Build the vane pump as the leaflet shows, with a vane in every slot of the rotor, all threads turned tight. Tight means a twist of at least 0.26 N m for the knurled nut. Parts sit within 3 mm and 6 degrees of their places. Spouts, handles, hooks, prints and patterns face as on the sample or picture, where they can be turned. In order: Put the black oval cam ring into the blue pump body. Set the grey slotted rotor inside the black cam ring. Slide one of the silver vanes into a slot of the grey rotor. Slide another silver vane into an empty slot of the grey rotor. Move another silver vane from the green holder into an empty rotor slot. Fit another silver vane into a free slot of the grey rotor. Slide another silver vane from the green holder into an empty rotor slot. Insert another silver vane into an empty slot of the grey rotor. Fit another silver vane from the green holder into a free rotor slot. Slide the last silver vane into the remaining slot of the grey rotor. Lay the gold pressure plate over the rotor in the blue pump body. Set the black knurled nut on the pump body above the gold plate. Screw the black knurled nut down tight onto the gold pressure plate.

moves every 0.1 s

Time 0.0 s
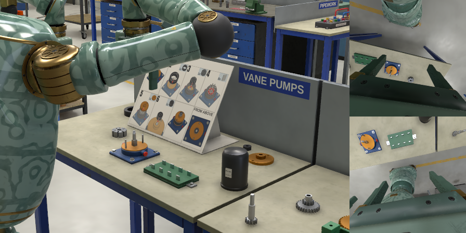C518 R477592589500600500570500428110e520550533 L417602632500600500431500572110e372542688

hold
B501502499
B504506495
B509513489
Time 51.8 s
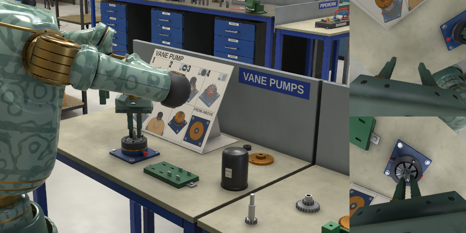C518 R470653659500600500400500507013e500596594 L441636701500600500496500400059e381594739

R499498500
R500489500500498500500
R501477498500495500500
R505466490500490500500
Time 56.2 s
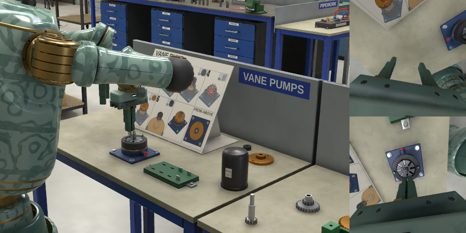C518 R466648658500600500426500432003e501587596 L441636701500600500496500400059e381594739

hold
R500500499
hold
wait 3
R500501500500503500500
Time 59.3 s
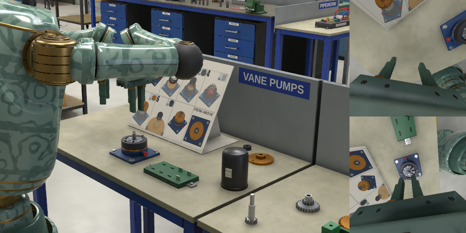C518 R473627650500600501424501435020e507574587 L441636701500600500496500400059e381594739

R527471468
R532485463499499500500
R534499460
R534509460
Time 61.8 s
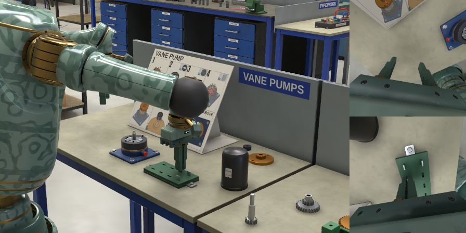C518 R505660614500600500427500432003e508587544 L441637701500600500496500400059e381594739

R499481501500497500500
R498469503500492500500
R494461506500488500500
R485461514499487500500
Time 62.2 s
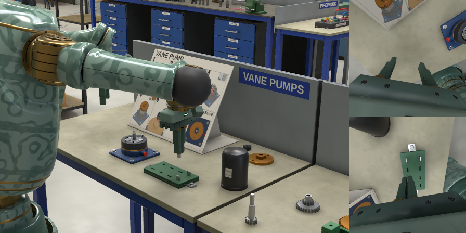C518 R503646616500600501436501423003e509581545 L441636701500600500496500400059e381594739

R476466523499486500500
R470475530500485500500
R466484534500485501500e504497541
R464491536500486501500e501501545
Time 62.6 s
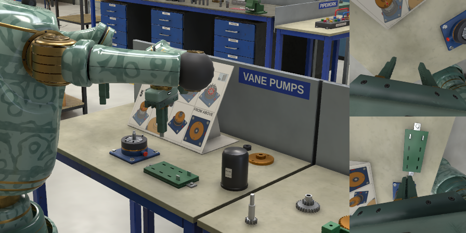C518 R489637630500600500455500411003e512576559 L441637701500600500496500400059e381594739

R464495536500486500500e498501547
R463498536501485500500
R463500535501485500500
R464502535501485500500
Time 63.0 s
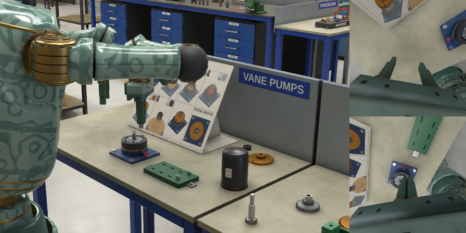C518 R472636647500600500478500402003e508576585 L441637701500600500496500400059e381594739

R466507533501486500500
R474518525500487500500
R484526516500489500500
R493524507501492501500
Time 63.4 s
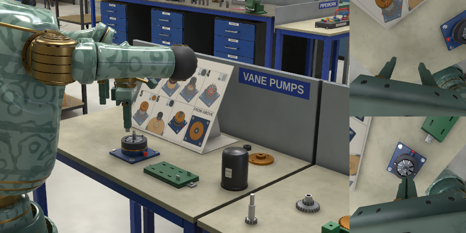C518 R464644655500600499493499400003e504579595 L441637701500600500496500400059e381594739

R498517501501496501500
R501509499
hold
hold
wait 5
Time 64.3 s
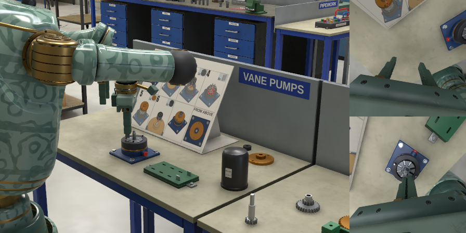C518 R464648655500600500495500400003e503582595 L441637701500600500496500400059e381594739

R500501500500501500500
R500503501500502500500
R499504500500502500500
R499504500
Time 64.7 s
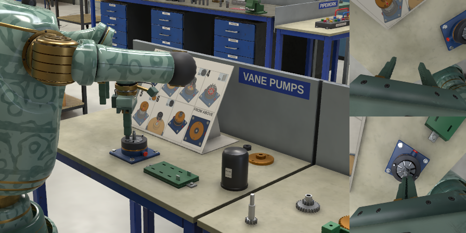C518 R464649655500600500493500400003e503583595 L441637701500600500496500400059e381594739

R500504500
R500504500
R500504499
R500504499
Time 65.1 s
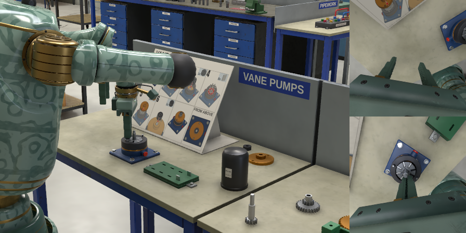C518 R464651655500600500493500400003e503584595 L441636701500600500496500400059e381594739

R500505500
R499504500
R499502500
hold
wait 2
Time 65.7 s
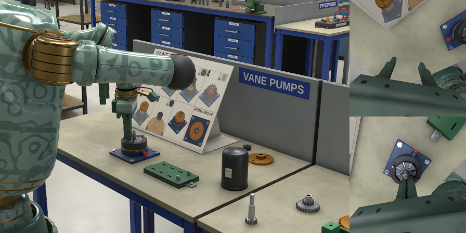C518 R464653655500600500493500400003e502585595 L441636701500600500496500400059e381594739

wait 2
R500500499500500499511
hold
R499500500500500500500
hold
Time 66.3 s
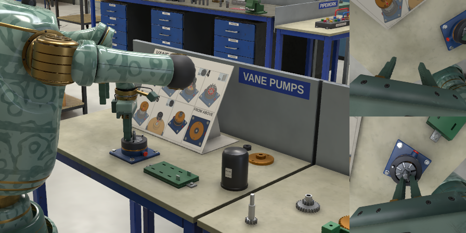C518 R464653655500600500493500400014e502585595 L441636701500600500496500400059e381594739

R499495500
R500486500500502500500
R503474496500506500500e505490494
R507464490500510500500
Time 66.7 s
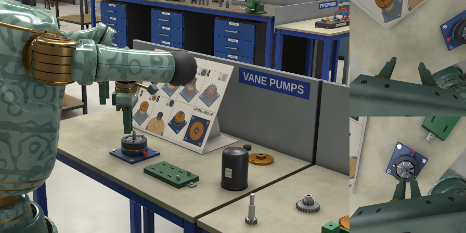C518 R465645654500600500487500401014e503582595 L441637701500600500496500400059e381594739

R514467479500512500506
R523479467500514500500
R528494459500515500500
R530505456500514500500
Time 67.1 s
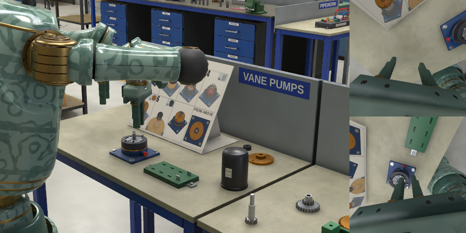C518 R475638639500600501467501406020e509577579 L441636701500600500496500400059e381594739

R530512456499514500500
R529515458499514500500
R529518458499515500500
R529519458500514500500
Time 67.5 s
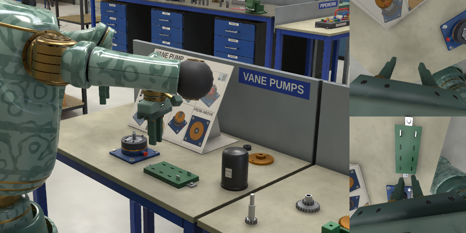C518 R488645621500600500447500415020e511580556 L441637701500600500496500400059e381594739

R529519458500514500500
R528519459500514500500
R525520462499514499500
R522521468499512499500
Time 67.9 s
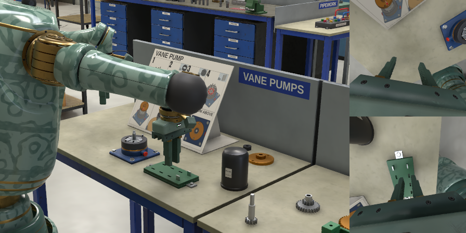C518 R500654605500600500431500428020e507582536 L441636701500600500496500400059e381594739

R515519479500509500500
R506516490
R501510498
R500505500500501499500
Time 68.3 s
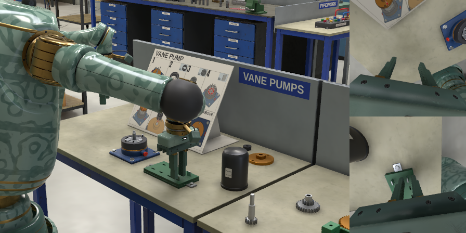C518 R503660601500600500427500432020e505585531 L441636701500600500496500400059e381594739

hold
R499500500500500500500
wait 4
R499499501
hold
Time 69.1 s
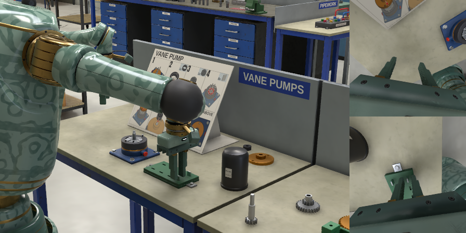C518 R503660601500600500426500432020e505585532 L441636701500600500496500400059e381594739

R499500500500500500481
hold
hold
R500499500
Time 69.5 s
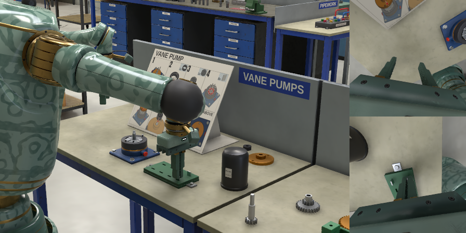C518 R503660601500600500426500432003e505585532 L441636701500600500496500400059e381594739

R500498500
R500491500500502500500
R499482500500506500500
R498471503500514500500
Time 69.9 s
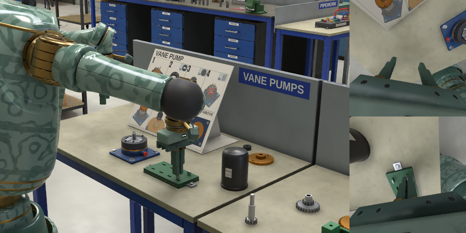C518 R503656601500600501424500435003e505584531 L441636701500600500496500400059e381594739

R495464507500522500500
R486466518500527500500
R477475530500529500500
R473486538500529500500
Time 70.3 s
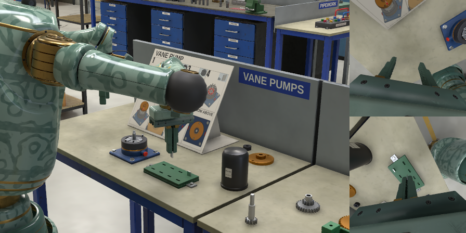C518 R495642611501600500404501473003e509582543 L441636701500600500496500400059e381594739

R470494540500529500500
R469497541500529500500
R469497541500530500500
R469497541501530500500
